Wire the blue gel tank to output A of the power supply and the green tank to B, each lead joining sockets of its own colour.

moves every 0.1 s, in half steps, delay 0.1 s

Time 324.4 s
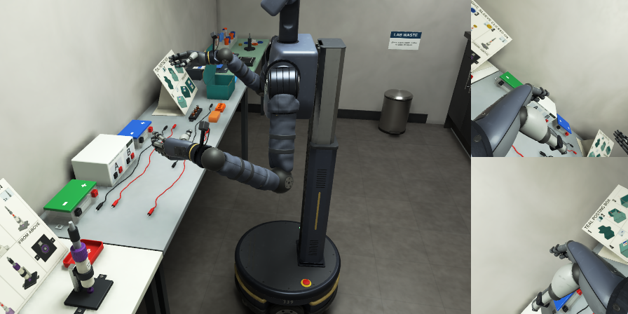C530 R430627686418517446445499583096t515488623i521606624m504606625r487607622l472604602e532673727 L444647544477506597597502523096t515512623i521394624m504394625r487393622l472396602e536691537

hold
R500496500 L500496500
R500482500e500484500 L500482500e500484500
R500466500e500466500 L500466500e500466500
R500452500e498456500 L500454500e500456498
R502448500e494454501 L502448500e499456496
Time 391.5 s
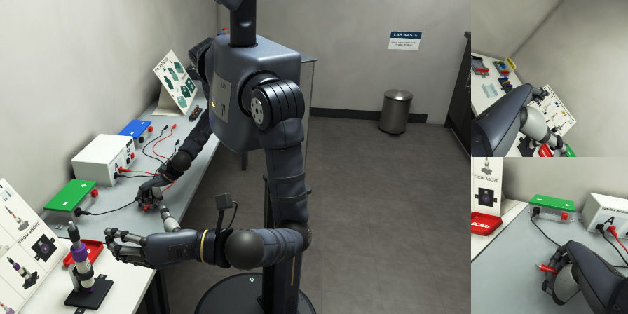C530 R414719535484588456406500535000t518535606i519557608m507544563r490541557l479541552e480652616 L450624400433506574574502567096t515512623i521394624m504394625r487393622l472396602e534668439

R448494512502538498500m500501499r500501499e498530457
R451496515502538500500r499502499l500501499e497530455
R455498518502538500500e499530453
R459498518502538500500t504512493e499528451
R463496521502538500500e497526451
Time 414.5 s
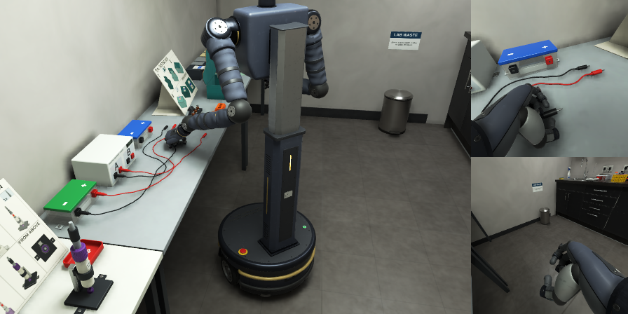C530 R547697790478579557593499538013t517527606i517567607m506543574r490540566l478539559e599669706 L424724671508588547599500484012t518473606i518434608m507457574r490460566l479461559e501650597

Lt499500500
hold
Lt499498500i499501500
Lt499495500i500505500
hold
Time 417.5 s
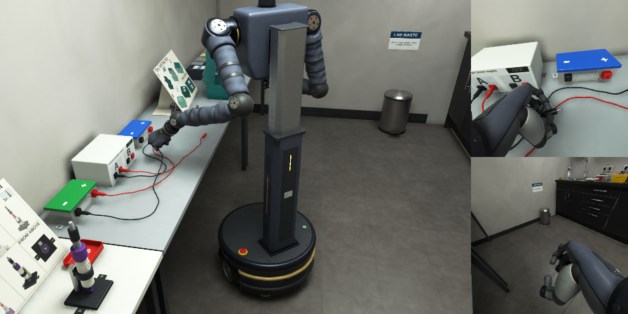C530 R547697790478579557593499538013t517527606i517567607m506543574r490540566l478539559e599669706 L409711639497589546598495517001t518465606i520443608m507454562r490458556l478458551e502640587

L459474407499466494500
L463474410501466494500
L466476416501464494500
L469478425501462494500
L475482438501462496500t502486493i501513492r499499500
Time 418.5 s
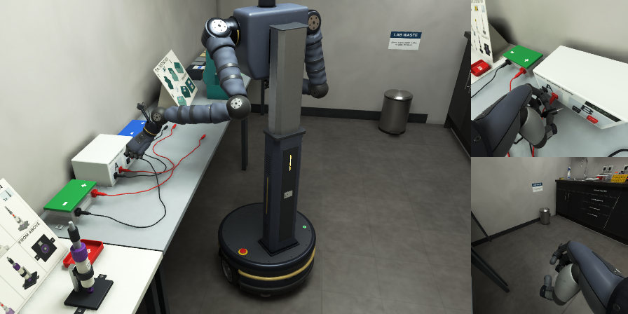C530 R547697790478579557593499538013t517527606i517567607m506543574r490540566l478539559e599669706 L392700601478589540567484572001t518465606i522444608m507454562r490457556l478458551e500644590

L497514508503462496500t503487493e489542545
L499522520503464496500
L501534533505464497500t503488494i501511493
L502544543505464497500
L501548545505470497500
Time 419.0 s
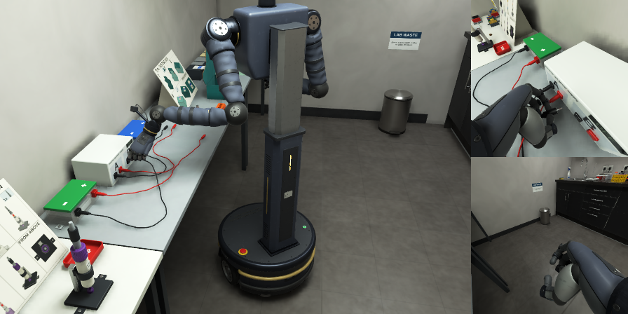C530 R547697790478579557593499538013t517527606i517567607m506543574r490540566l478539559e599669706 L391706605467588534535478591001t518465606i520444608m507454562r490457556l478458551e497659607

L500546542503474496500e485528548
L498540530502482498500e483514520
L493530517e486504500
L495518507e491500495
L497506504e495498495
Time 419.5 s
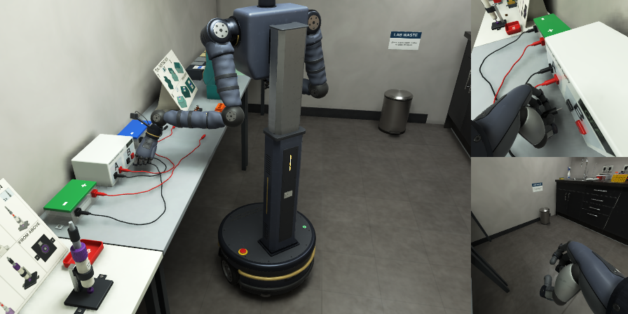C530 R547697790478579557593499538013t517527606i517567607m506543574r490540566l478539559e599669706 L390716612463588530519476595001t518465606i520444608m507454562r490457556l478458551e494663613

hold
hold
hold
hold
L500500498
hold
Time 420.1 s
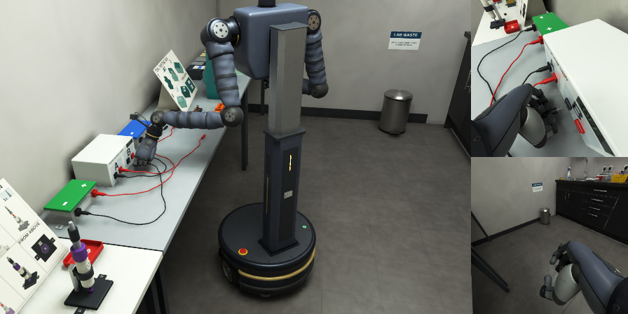C530 R547697790478579557593499538013t517527606i517567607m506543574r490540566l478539559e599669706 L390717613463588530519476595001t518465606i520444608m507454562r490457556l478458551e493663613

L502500498
hold
hold
hold
L496500499499498496500
L492500499497498492500
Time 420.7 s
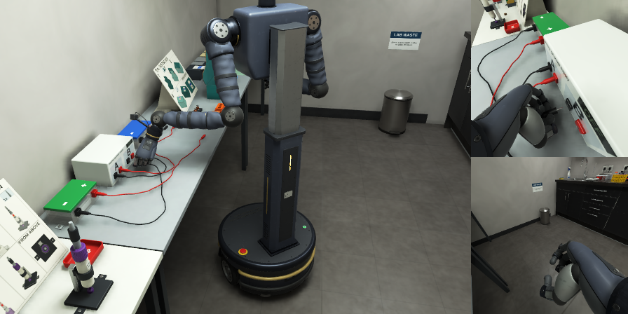C530 R547697790478579557593499538013t517527606i517567607m506543574r490540566l478539559e599669706 L390717613463588530519476595001t518465606i520444608m507454562r490457556l478458551e493663613

L490500499498498490500
L490502499499498490500
L488502500499498492500
L486500502
L487500504
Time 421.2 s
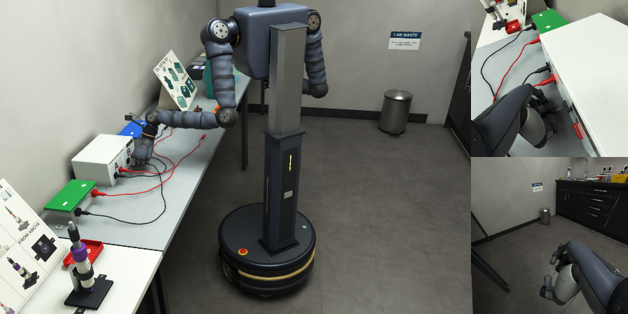C530 R547697790478579557593499538013t517527606i517567607m506543574r490540566l478539559e599669706 L388717612470591528515476596001t518465606i520444608m507454562r490457556l478458551e487663612

L487498504t503486493i502512492
Lt503484491i502515490
L490500502t504481489i504517488
Lt505479487i505519486
Lt505476485i505521484
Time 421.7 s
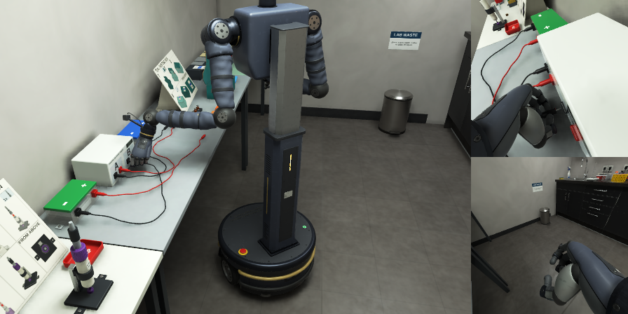C530 R547697790478579557593499538013t517527606i517567607m506543574r490540566l478539559e599669706 L387717612470591528515476596001t517465606i519444607m507454562r490457556l478458551e485664613

Lt506474483i506523482
hold
L498498500500500502500
L508498499t506475482
L514498498501502506500
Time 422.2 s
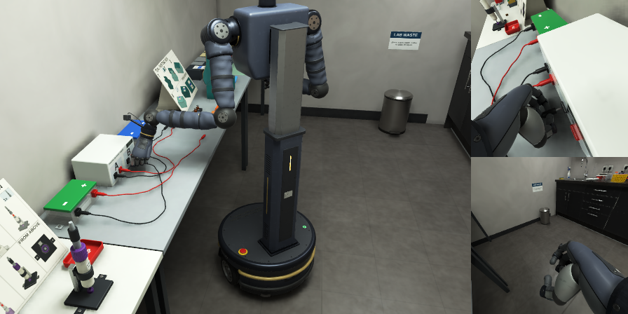C530 R547697790478579557593499538013t517527606i517567607m506543574r490540566l478539559e599669706 L387717613469591528515476596000t518464606i519444607m507454562r490457556l478458551e486664613

L518498499502504510500t504477484i506522483
L516498500502502510500t502481488i504519486m500500499r500499499
R500500500 L510498499501502508500t501485492i503515490m500500498r500499498l500499499
Lt501489495i503512493m500500499
hold
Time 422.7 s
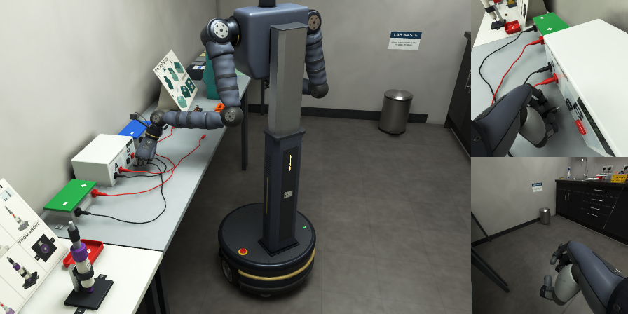C530 R547697790478579557593499538013t517527606i517567607m506543574r490540566l478539559e599669706 L390717612464588529519476595000t520464605i519443608m507454561r490456555l478457550e493663613

L500500502502500500500m500500501r500500501l500501501
R502500500 L500500502
hold
hold
L498500500499504496500
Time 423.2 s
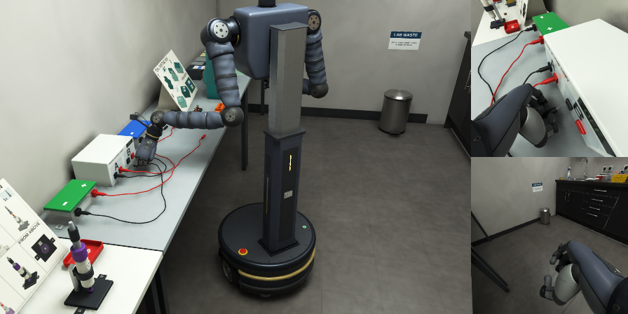C530 R547697790478579557593499538013t517527606i517567607m506543574r490540566l478539559e599669706 L390717613463588530519476595001t520465606i518444608m507454562r490456556l477458551e493663613

L494500499497508493500
L492502499497510492500
L490502499498510490500
L488500500499508492500t500489494m500500501l501500500
L486498502
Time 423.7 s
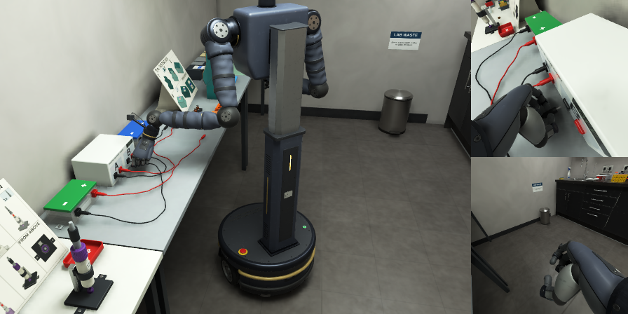C530 R547697790478579557593499538013t517527606i517567607m506543574r490540566l478539559e599669706 L389717612472591531525476594001t520465606i519444608m507454562r490456556l477458551e490662610

L487500504
L488500502
L490498502t501486493i503514490
Lt503483491i504517488
Lt503481489i504519486
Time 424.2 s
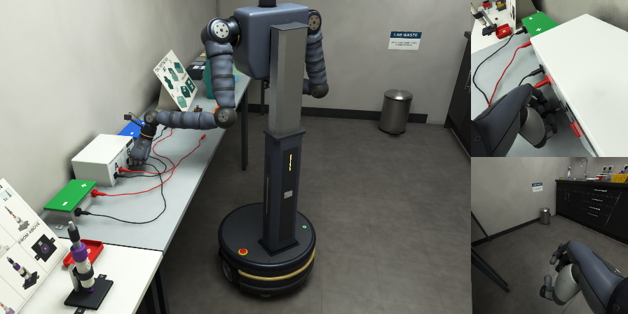C530 R547697790478579557593499538013t517527606i517567607m506543574r490540566l478539559e599669706 L386717613473591531525476594001t518465606i519444607m507454562r490456556l478458551e486662610

Lt504478487i505521484
Lt504476484i506522482
L496500501t504475483i506523480
L492500503
L487498506i506523481
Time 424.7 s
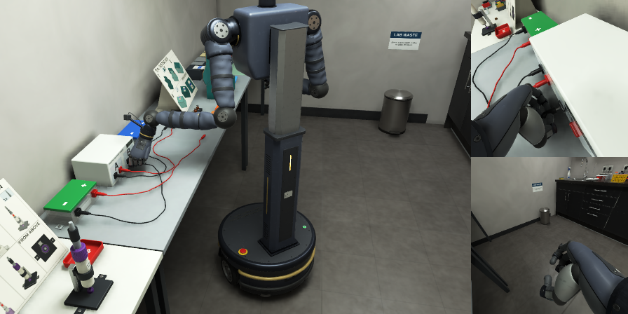C530 R547697790478579557593499538013t517527606i517567607m506543574r490540566l478539559e599669706 L386717613473591531525476594000t518464605i519444607m507454562r490456556l478458551e486662610

L483498508
L480498509
L480498509
L476496511
L478496511500502502500e482500497
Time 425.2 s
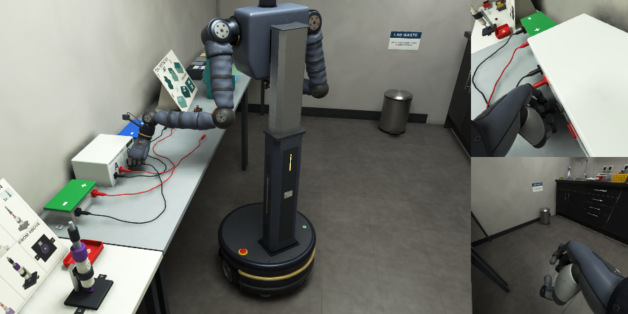C530 R548697790478579557593499538013t517527606i517567607m506543574r490540566l478539559e599669706 L385717613473591531524476594000t517464605i519443607m507454562r490456556l478458551e484663611

L478498511
hold
hold
L480496513
L480494515
hold
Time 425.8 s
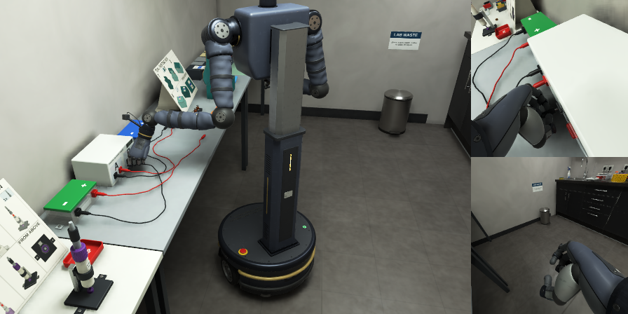C530 R548697790478579557593499538013t517527606i517567607m506543574r490540566l478539559e599669706 L385717613473591530524476594000t516464605i519443607m507454562r490456556l478458551e484663610

L478494511
L476494511
L476498511
L476500515
L475500517
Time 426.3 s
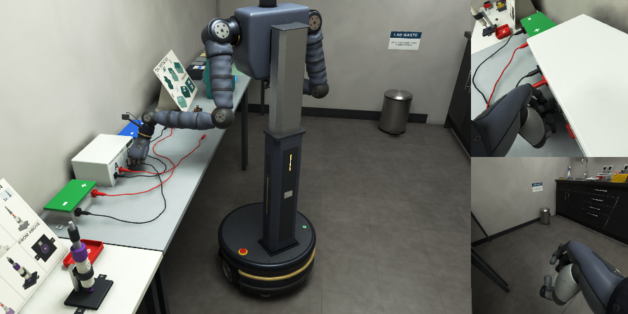C530 R548697790478579557593499538013t517527606i517567607m506543574r490540566l478539559e599669706 L385717613473591530524476594000t516464605i519443607m507454562r490456556l478458551e483663610

L475498517
L473496516
hold
L476496515
hold
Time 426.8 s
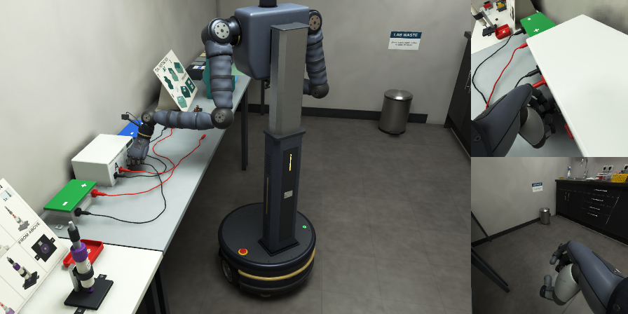C530 R548697790478579557593499538013t517527606i517567607m506543574r490540566l478539559e599669706 L384717614473591530524476594000t515463605i518443607m507454562r490456556l478458551e483663610

hold
L477496517
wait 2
L476494515
L474496514
L472498514
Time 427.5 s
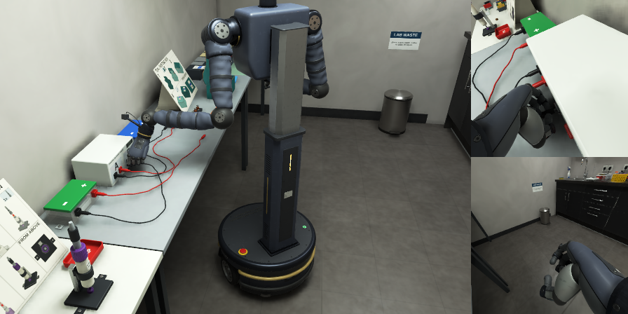C530 R548697790478579557593499538013t517527606i517567607m506543574r490540566l478539559e599669706 L384717614473591530524476594000t515463604i518443607m507454562r490456556l478458551e483663611

L471500516
L471500518
hold
L471498518
hold
hold
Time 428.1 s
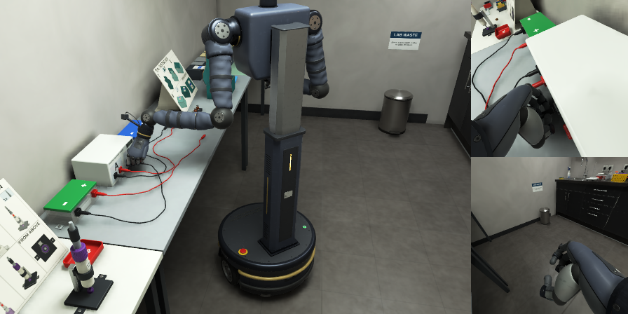C530 R548697790478579557593499538013t517527606i517567607m506543574r490540566l478539559e599669706 L384717614473591530524476594000t514463604i518443607m507454562r490456556l478458551e482663611

L473496520
hold
L473494518
L471494516
hold
L474498514
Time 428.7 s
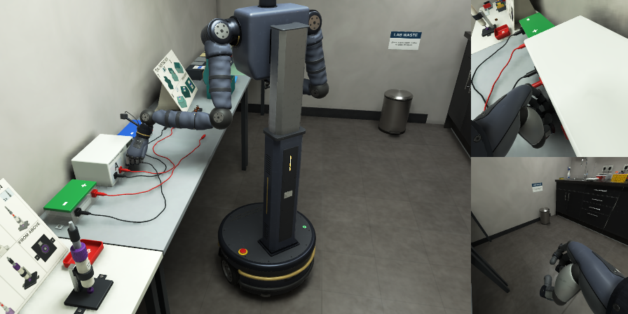C530 R548697790478579557593499538013t517527606i517567607m506543574r490540566l478539559e599669706 L383717614473592530524476594000t515463604i518442607m507454562r490456556l478458551e481663611

L473500516
L473500518
hold
L471498518
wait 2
L471498520
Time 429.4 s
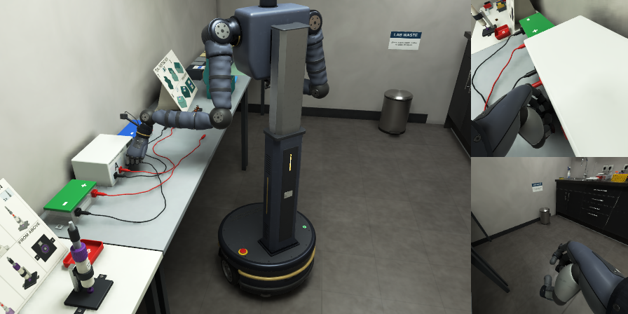C530 R548697790478579557593499538013t517527606i517567607m506543574r490540566l478539559e599669706 L383717615473592530523476594000t515462604i518442607m507454562r490456556l478458551e481663611

L469498520
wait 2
L476498513t505482490i504520487
L481500507t502494497i502508497
L486500502t500501500i500500501
L490502501t500502500i499498500
L494504497t500503500i499498499
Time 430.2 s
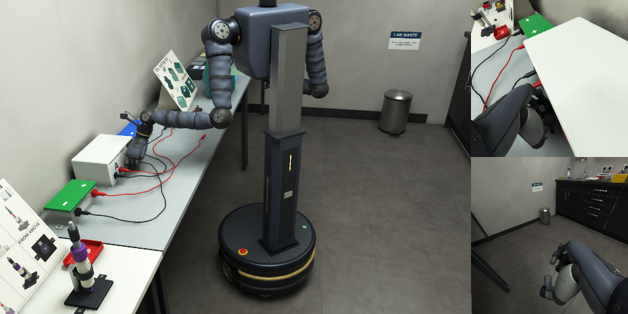C530 R548697790478579557593499538013t517527606i517567607m506543574r490540566l478539559e599669706 L382717615472591531525476594001t514464604i518440608m507454562r490456556l478458551e481663611

R496500499 L499504494t501504500i500497499
Lt502508502i499493500m500501505r500502504l500502504
L501502496t503509503i499492501m500501506r500503506l500501503
Lt503506503i499496501m500500506r500501503l501502506
Lt502501501m500500506r500502504l501500503
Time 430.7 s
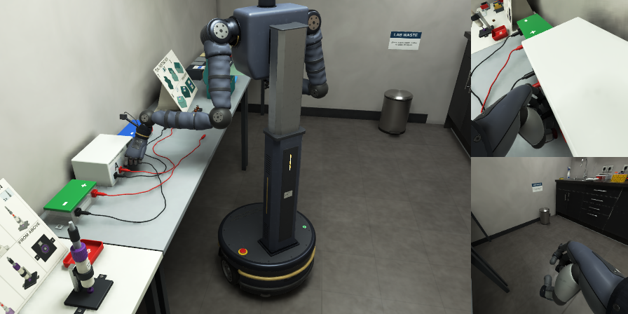C530 R547697790478579557593499538013t517527606i517567607m506543574r490540566l478539559e599669706 L381717614473591531526476594013t515472605i517434608m507455567r490459559l478459553e482663610

Lt501498500i500501500m500501505r500502503l500500503
Lm500501504r500502503l500500502
L500500502r500500502
R502500500 L499500506
Lr500499501l501500501
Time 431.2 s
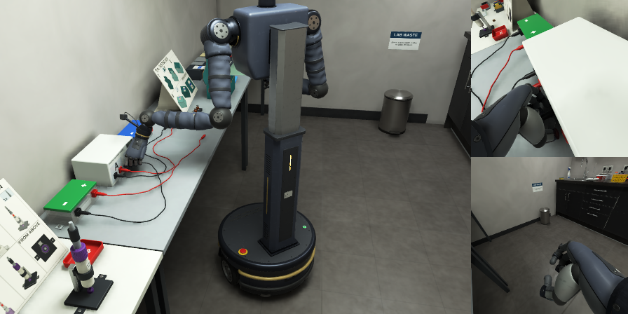C530 R547697790478579557593499538013t517527606i517567607m506543574r490540566l478539559e599669706 L382717614473591531525476594013t517473606i517433608m507456574r490461564l478460558e482663611

Lr500499501
Lm499500500r500499501
Ll500501501
L502494502r500500501
L505482505m500501501e503494490
L506464511e504494488
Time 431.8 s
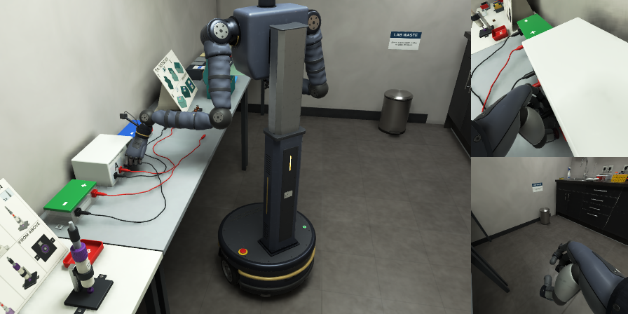C530 R547697790478579557593499538013t517527606i517567607m506543574r490540566l478539559e599669706 L382716614473591531526476594013t517472606i517433608m506456574r490460566l479461560e482663611

L508446525e497488477
L510432544498502502500e488476458
L513424561495508503500e482474457
L515424573493514505500e485488480
L516426581491516507500e484500500
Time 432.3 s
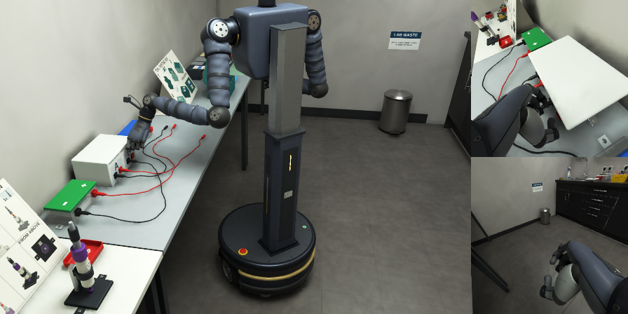C530 R547697790478579557593499538013t517527606i517567607m506543574r490540566l478539559e599669706 L385700625472591530529479593012t517472606i517433608m506457575r490460566l479461560e480659603

L517430587489518508500e479504507
R500500500 L521436590488522510500e483512520
L525442593488524510500e484516526
L528448595488526510500e476514523
L530454597488530512500e471508518
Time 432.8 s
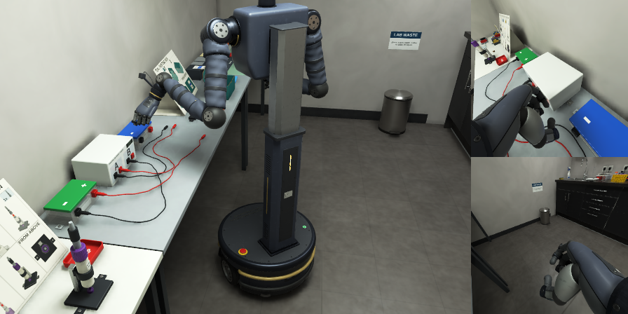C530 R547697790478579557593499538013t517527606i517567607m506543574r490540566l478539559e599668706 L391681651469592525550494586012t517472606i517433608m506457575r490460566l479461560e474661607

L536464598488534512500e471508516
L544474598490536513500e476506513
L550484596490540511500e482502510
L557498591490544511500e490498501
L566512585492548511500e498492488
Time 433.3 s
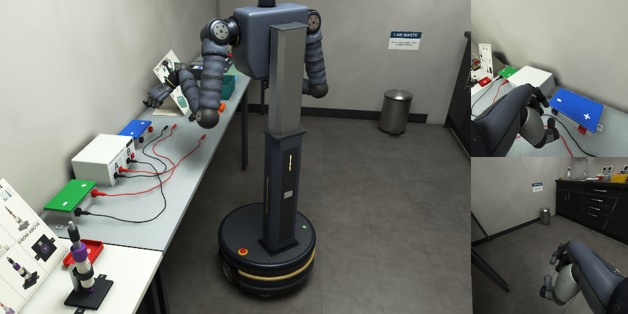C530 R547697790478579557593499538013t517527606i517567607m506543574r490540566l478539559e599669706 L402675675467591526574508567012t517472606i517433608m506457575r490460566l479461560e469662610

L574528572495552507500e505486468
L581540556497554506500e509474453
L583552539500554502500e507464438
L584562520500552498500e504452430
L585568502503550494500e499444427
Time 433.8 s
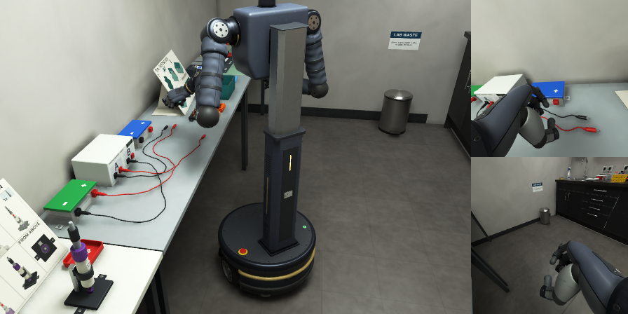C530 R547697790478579557593499538013t517527606i517567607m506543574r490540566l478539559e599669706 L423684691476590536595515526012t517472606i517433608m506457575r490460566l479461560e469658602

L583570488503548492500e492436428
L580572476503544490500e471432435
L576572465504542488500e464430444
L569568460504538486500e468438455
L556558460504534484500
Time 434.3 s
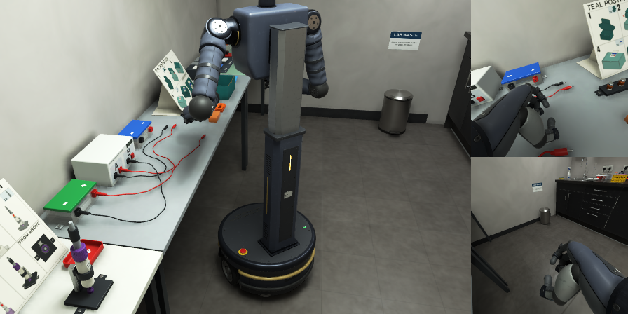C530 R547697790478579557593499538013t517527606i517567607m506543574r490540566l478539559e599669706 L445703686499590543599508485012t517472606i517433608m506457575r490460566l479461560e465642585

L541548468504528486500
L526536477503520490500
L512522488501510494500
hold
hold
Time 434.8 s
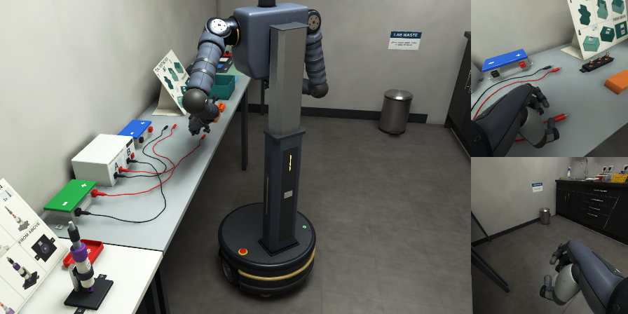C530 R547697790478579557593499538013t517527606i517567607m506543574r490540566l478539559e599668706 L454713680516588544594500467012t517472606i517433608m506457575r490460566l479461560e461633580

hold
hold
hold
L498500500
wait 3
L503512508500502500500
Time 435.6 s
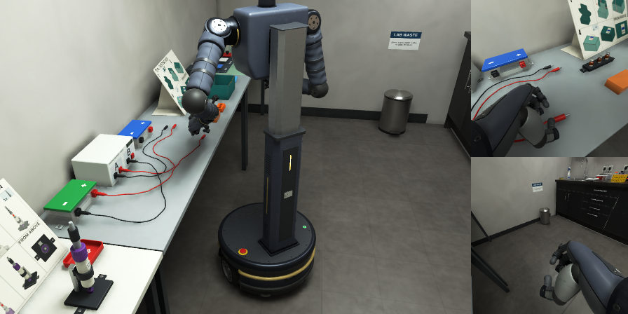C530 R547697790478579557593499538013t517527606i517567607m506543574r490540566l478539559e599668706 L453713680515588544595500467012t517472606i517433608m506457575r490460566l479461560e461633580

L506526517
L507540521e513536522
L507546519e515536524
L506540511e513528518
L504530503e511516510
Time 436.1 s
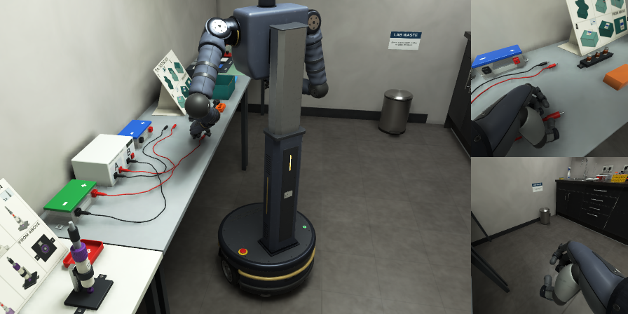C530 R547697790478579557593499538013t517527606i517567607m506543574r490540566l478539559e599669706 L455722684516588544594500467012t517472606i517433608m506457575r490460566l479461560e464641585

L500516500
hold
Lm500499500
hold
hold
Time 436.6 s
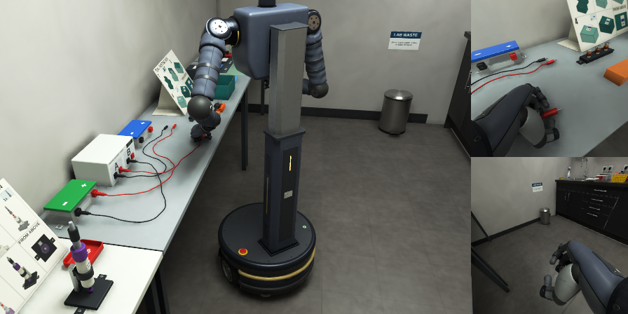C530 R547697790478579557593499538013t517527606i517567607m506543574r490540566l478539559e599669706 L455724684516588544594500466012t518472606i517433608m506457575r490460566l479461560e464642585

Li500501500
Lt500495500i501505500
hold
Li501505500
Li500505500
hold
